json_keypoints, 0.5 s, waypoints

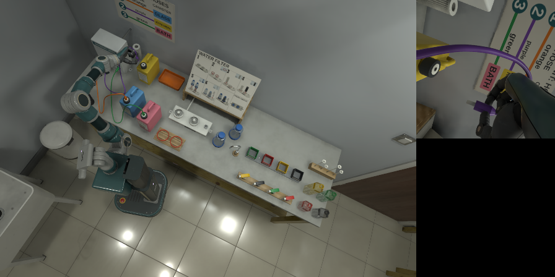R 80 -676 1117, -91 -21 -35, 21 -98 3, 2, tips 18 35 105, 18 59 107, 7 45 63, -11 43 56, -22 42 51. Base. Camera -351 214 2400, -5 -35 -94, -98 -18 12
{"arm": {"points": [189.6, -651.3, 1158.7, 77.7, -665.4, 1116.4, 82.2, -686.6, 1116.9], "thumb": [17.7, 35.5, 105.5], "index": [18.3, 59.2, 107.0], "middle": [6.7, 45.1, 62.6], "ring": [-10.5, 42.5, 55.6], "little": [-22.2, 41.6, 50.7]}, "base": [0.0, 0.0, 0.000]}

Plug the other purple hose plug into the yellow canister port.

{"arm": {"points": [184.1, -655.9, 1134.1, 72.5, -671.2, 1091.7, 76.7, -690.7, 1092.2], "thumb": [20.9, 56.5, 91.6], "index": [23.2, 38.3, 93.0], "middle": [6.8, 44.3, 63.2], "ring": [-10.7, 42.8, 55.4], "little": [-21.4, 40.8, 51.6]}, "base": [0.0, -0.2, -0.003]}
